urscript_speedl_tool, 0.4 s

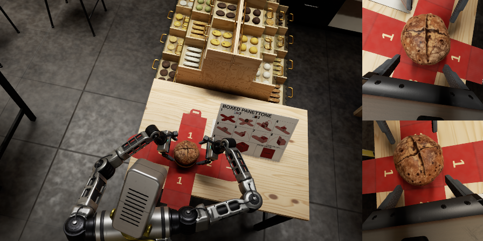R 226 1447 560, -55 83 8, 13 -1 99, 110. L 81 1448 578, 54 84 -7, -14 0 -99, 110. Base. Camera 1539, 7 88 46, 100 -8 0

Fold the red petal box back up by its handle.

speedl(in_tool([0.080, 0.050, -0.115, -0.24, 0.02, 0.34]), a=5) # right
rq_move(0) # right
speedl(in_tool([0.005, 0.097, -0.140, -0.01, 0.22, 0.31]), a=5) # left
rq_move(0) # left
set_base([0.000, 0.000, 0.000])
